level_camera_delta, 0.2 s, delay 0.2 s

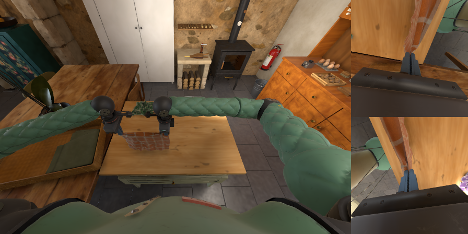R -50 570 357, 1 100 0, 0 0 100, 2. L -305 570 360, -1 100 0, 0 0 -100, 2. Base. Head 0 50. Camera 1608, 0 77 64, 100 0 0

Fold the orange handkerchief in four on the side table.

R499481482500500500498 L501479482500500500499 B500500500
